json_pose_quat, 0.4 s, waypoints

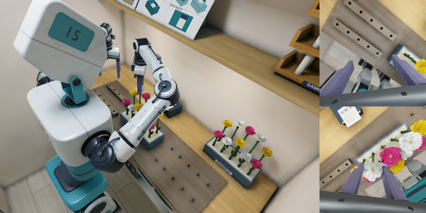R 431 54 291, 1 1 -100, -74 -67 -1, 46. L 374 271 293, 0 0 -100, 67 -74 0, 100. Base. Camera -105 -582 945, 55 49 -68, 72 -69 9
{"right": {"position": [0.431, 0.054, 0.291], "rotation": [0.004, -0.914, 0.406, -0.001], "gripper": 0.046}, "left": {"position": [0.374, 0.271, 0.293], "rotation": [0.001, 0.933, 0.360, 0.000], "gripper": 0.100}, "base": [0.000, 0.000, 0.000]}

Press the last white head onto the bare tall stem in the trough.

{"right": {"position": [0.431, 0.053, 0.279], "rotation": [0.000, -0.914, 0.406, 0.002], "gripper": 0.036}, "left": {"rotation": [0.001, 0.933, 0.359, 0.001]}}
